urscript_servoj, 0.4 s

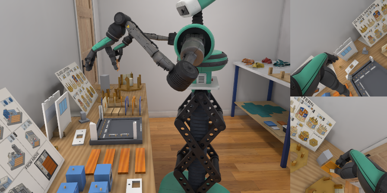R joints 83 60 -74 84 74 -60 15, 608 -325 254, 5 -1 -100, 98 18 5, 0, tips 15 40 125, 24 54 125, 5 53 126, -10 38 59, -22 41 51. L joints 5 67 32 117 67 -97 19, 398 447 337, -1 0 -100, -99 -14 1, 96, tips 15 12 123, 21 -106 124, 4 -106 125, -13 -107 122, -28 -104 102. Torso joints 372. Base. Camera -20 1393 513, 23 -93 -30, -97 -23 -2
servoj([1.4477, 1.0406, -1.2915, 1.4642, 1.3001, -1.0448, 0.2562]) # right
rq_move(255) # right
set_thumb([0.015, 0.040, 0.125]) # right
set_index([0.024, 0.054, 0.125]) # right
set_middle([0.005, 0.053, 0.126]) # right
set_ring([-0.010, 0.038, 0.059]) # right
set_little([-0.022, 0.041, 0.051]) # right
servoj([0.0888, 1.1747, 0.5554, 2.0393, 1.1687, -1.6992, 0.3370]) # left
rq_move(0) # left
set_thumb([0.015, 0.012, 0.123]) # left
set_index([0.021, -0.106, 0.124]) # left
set_middle([0.004, -0.106, 0.125]) # left
set_ring([-0.013, -0.107, 0.122]) # left
set_little([-0.028, -0.104, 0.102]) # left
set_torso([0.372])
set_base([0.000, 0.000, 0.0000])

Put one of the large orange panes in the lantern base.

servoj([1.4160, 1.0331, -1.2915, 1.1793, 1.4600, -0.9476, -0.0618]) # right
set_thumb([0.017, 0.062, 0.116]) # right
set_index([0.022, 0.045, 0.121]) # right
set_middle([0.005, 0.042, 0.120]) # right
set_ring([-0.010, 0.038, 0.058]) # right
set_little([-0.021, 0.041, 0.051]) # right
servoj([0.0853, 1.1713, 0.5555, 2.0398, 1.1653, -1.6977, 0.3353]) # left
set_torso([0.374])
set_base([0.000, 0.000, 0.0004])
